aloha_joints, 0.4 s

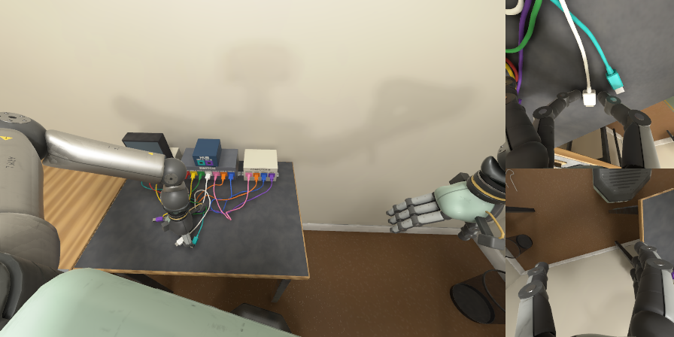R joints 144 57 -140 125 -74 21 59, 423 -331 276, 0 0 -100, 0 100 0, 126, tips 0 -75 145, 23 74 147, 0 74 147, -23 74 147. L joints 91 58 -127 120 -67 -13 -156, 329 335 18, -15 11 -98, -59 -81 0, 25, tips 0 21 144, 23 -102 129, 0 -21 146, -23 -102 129. Torso joints 798. Base. Camera 128 18 701, 65 17 -74, 25 -97 0
[1.584, 1.010, -2.223, 2.102, -1.176, -0.229, -2.722, 0.20, 0.000, 0.021, 0.144, 0.023, -0.102, 0.129, 0.000, -0.021, 0.146, -0.023, -0.102, 0.129, 2.520, 0.997, -2.443, 2.188, -1.288, 0.363, 1.028, 1.00, 0.000, -0.075, 0.145, 0.023, 0.074, 0.147, 0.000, 0.074, 0.147, -0.023, 0.074, 0.147, 0.798, 0.000, 0.000, 0.000]

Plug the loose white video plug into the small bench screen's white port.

[1.563, 0.992, -2.227, 2.073, -1.156, -0.235, -2.730, 0.08, 0.000, 0.018, 0.145, 0.023, -0.102, 0.129, 0.000, -0.016, 0.146, -0.023, -0.102, 0.129, 2.516, 0.988, -2.441, 2.178, -1.286, 0.368, 1.027, 1.00, 0.000, -0.075, 0.145, 0.023, 0.074, 0.147, 0.000, 0.074, 0.147, -0.023, 0.074, 0.147, 0.797, 0.000, 0.000, -0.001]
